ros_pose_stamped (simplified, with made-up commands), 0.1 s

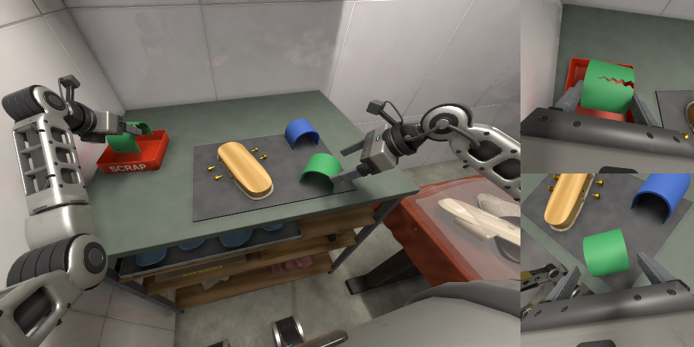R 397 -320 85, 43 44 -79, 72 -70 0, 103. L 669 238 109, 66 -19 -73, -27 -96 0, 78. Camera 116 -22 429, 65 -18 -73, -27 -96 0
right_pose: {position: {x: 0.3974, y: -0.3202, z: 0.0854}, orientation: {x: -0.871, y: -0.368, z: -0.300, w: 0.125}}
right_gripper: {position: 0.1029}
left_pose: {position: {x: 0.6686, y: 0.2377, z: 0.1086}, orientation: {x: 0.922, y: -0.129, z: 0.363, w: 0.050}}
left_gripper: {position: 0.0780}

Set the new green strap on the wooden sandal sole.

right_pose: {position: {x: 0.4022, y: -0.3143, z: 0.0755}, orientation: {x: -0.869, y: -0.374, z: -0.300, w: 0.126}}
right_gripper: {position: 0.1000}
left_pose: {position: {x: 0.6683, y: 0.2367, z: 0.0806}, orientation: {x: 0.921, y: -0.129, z: 0.363, w: 0.050}}
left_gripper: {position: 0.0681}
